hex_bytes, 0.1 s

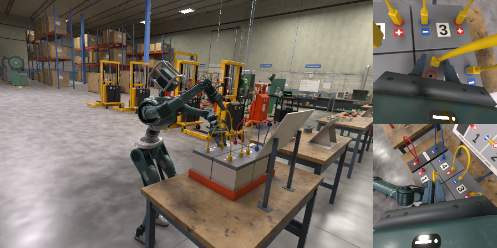R 251 172 1319, 65 72 26, 37 1 -93, 6. L 270 418 1319, 32 73 -60, -90 2 -44, 42. Base. Camera 665, 2 22 98, 100 -7 0

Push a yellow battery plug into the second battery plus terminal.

800800800800800800FF5800800800800800800FAF800800800
